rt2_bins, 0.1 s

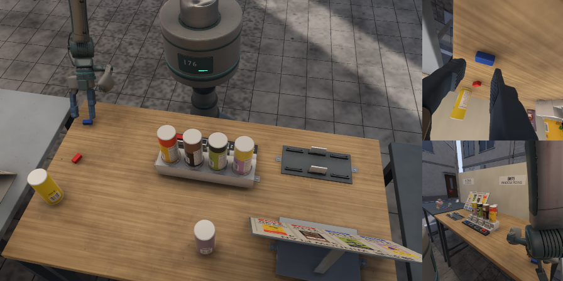R 468 -348 46, 62 12 -78, -18 98 0, 47. Base. Camera 1201 236 1017, -57 -10 -81, -16 99 -1

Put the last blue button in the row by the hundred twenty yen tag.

0 130 129 125 128 128 129 122 128 128 128
